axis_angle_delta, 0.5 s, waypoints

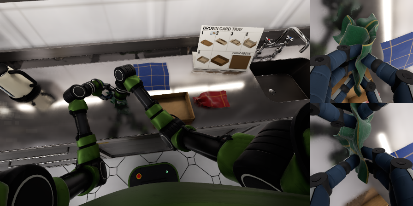R 562 128 136, 40 19 -90, 88 -34 32, 0, tips 0 -11 146, 12 6 148, -12 7 148. L 587 190 136, 19 -36 -91, 88 -35 32, 0, tips 0 7 143, 12 -6 146, -12 -7 146. Base. Camera 99 -8 847, 48 -7 -88, -15 -99 0

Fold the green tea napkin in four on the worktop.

right position: 1.0 -0.4 0.6; rotation: -0.38 -0.90 -0.22 11.8; gripper: 0.0; thumb: 0.0 1.4 -0.6; index: 0.0 -1.1 -0.5; middle: 0.0 -1.1 -0.6
left position: 1.3 -0.5 0.5; rotation: -0.39 -0.89 -0.23 11.7; thumb: 0.0 -0.6 -0.2; index: 0.0 0.7 -0.3; middle: 0.0 0.8 -0.3
base: 0.0 0.0 0.0
